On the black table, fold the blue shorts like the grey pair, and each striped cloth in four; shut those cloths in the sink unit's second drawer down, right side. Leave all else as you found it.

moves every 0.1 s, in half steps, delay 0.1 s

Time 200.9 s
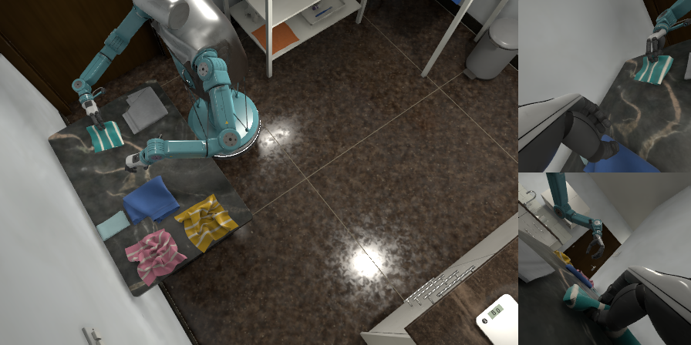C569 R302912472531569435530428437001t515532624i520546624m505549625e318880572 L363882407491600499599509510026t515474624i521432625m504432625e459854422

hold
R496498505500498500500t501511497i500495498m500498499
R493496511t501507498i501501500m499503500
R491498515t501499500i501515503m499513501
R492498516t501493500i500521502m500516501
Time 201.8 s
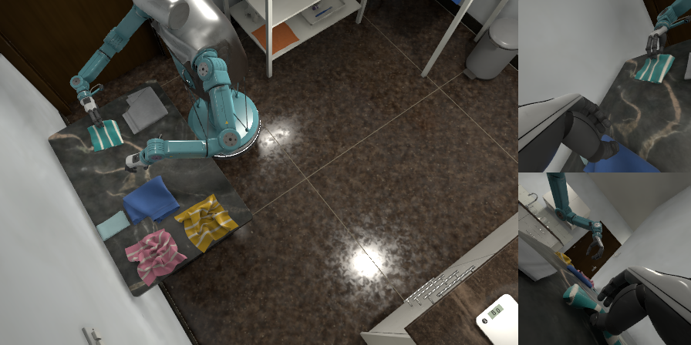C569 R299911477531570436530429437027t515525624i521568626m504566625e317880575 L363882407491600499599509510026t515474624i521432625m504432625e459854422

R487500525501500502500
R487498525e489492521
R488498524503500500500
R490498523503500500500
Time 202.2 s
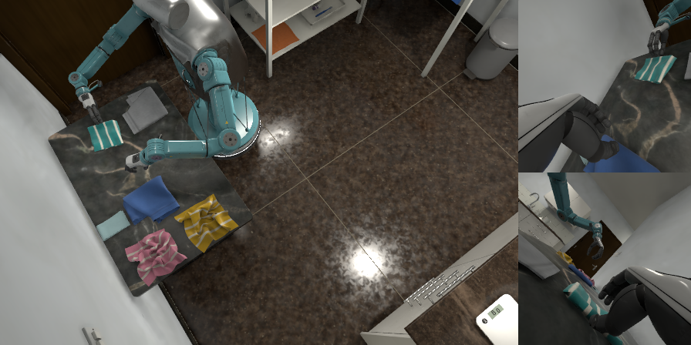C569 R296911483531571437531430436031t515524624i521570626m504569626e315879580 L363882407491600499599509510026t515474624i521432625m504432625e459854422

R495496519504500502500
R497494515508502504500
R497490515508504504500
R498486514508504504500
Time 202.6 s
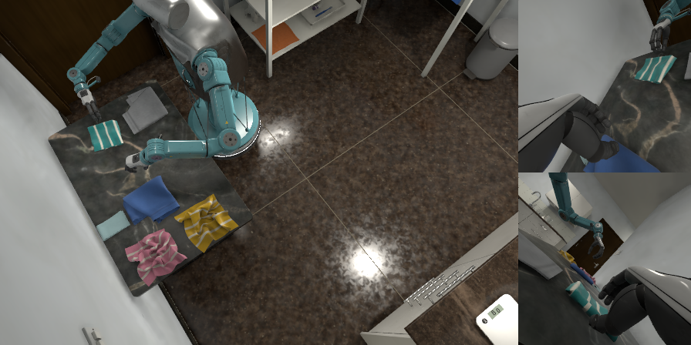C569 R295910487529574439532433433031t515524624i521569626m504569626e314878584 L363882407491600499599509510026t515474624i521432625m504432625e459854422

R499484511511504504500
R499480511511504504500
R499476511508502504500
R497476510508502504500
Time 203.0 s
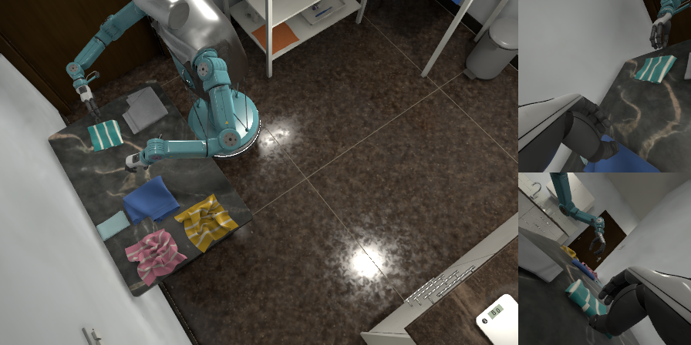C569 R294907490525579444531439427031t515524624i521569626m504569626e312875591 L363882407491600499599509510026t515474624i521432625m504432625e459854422

R498476507508504504500
R499476506507504502500
R501476504507502502500
R500476503505502504500
